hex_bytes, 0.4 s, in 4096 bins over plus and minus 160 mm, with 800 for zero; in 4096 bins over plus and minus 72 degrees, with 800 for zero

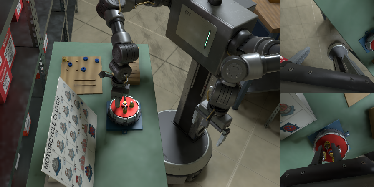R -3 1039 875, 0 100 0, 19 0 98, 28. L 323 858 609, 0 100 0, -62 0 78, 110. Camera 1151, 7 74 67, 100 -9 0

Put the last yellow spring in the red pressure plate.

A9BA0A69A800800800BF9800800800800800800000
